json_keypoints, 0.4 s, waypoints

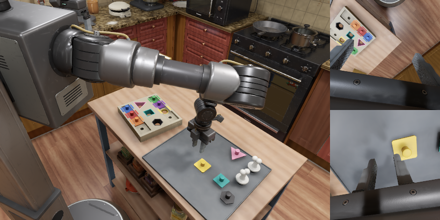R 322 -507 83, 0 0 -100, -47 -88 0, 32. L 315 15 490, 0 0 -100, 0 100 0, 110. Base. Camera -353 -615 832, 72 28 -64, 38 -92 2
{"right": {"points": [321.9, -507.5, 203.2, 334.1, -484.2, 83.3, 309.6, -530.1, 83.2]}, "left": {"points": [314.8, 14.9, 610.4, 314.6, 79.9, 490.4, 314.7, -50.1, 490.4]}, "base": [0.0, 0.0, 0.000]}

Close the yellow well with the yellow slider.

{"right": {"points": [289.7, -543.8, 189.0, 302.0, -520.6, 69.0, 277.2, -566.4, 68.9]}, "left": {"points": [314.9, 15.1, 610.4, 314.7, 80.2, 490.4, 314.9, -49.8, 490.3]}}
